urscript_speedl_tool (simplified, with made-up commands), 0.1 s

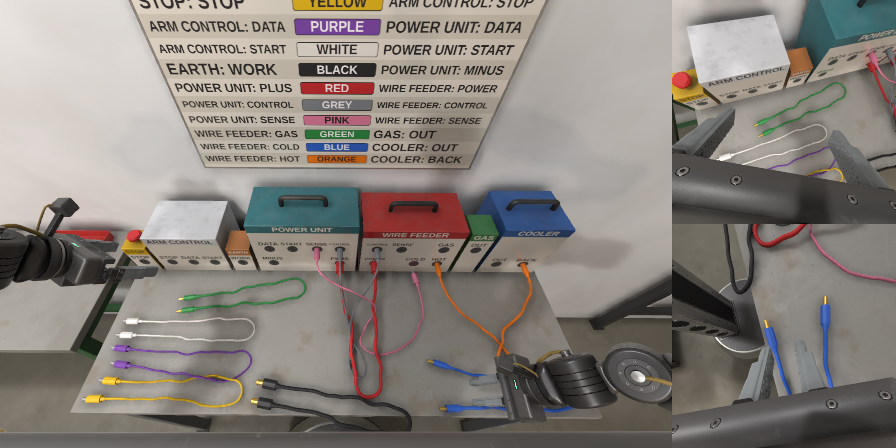R 312 734 112, -50 87 4, 8 0 100, 26. L -416 505 314, 28 82 50, 88 0 -48, 110. Base. Head 0 51. Camera 820, 0 78 62, 100 0 0

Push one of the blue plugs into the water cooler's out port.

right: speedl(in_tool([0.019, -0.059, 0.060, 0.13, 0.00, -0.26]), a=5)
right: rq_move(194)
left: speedl(in_tool([0.000, 0.000, 0.000, 0.00, 0.00, 0.00]), a=5)
left: rq_move(0)
set_base([0.000, 0.000, 0.00])
set_head([0.00, 0.00])
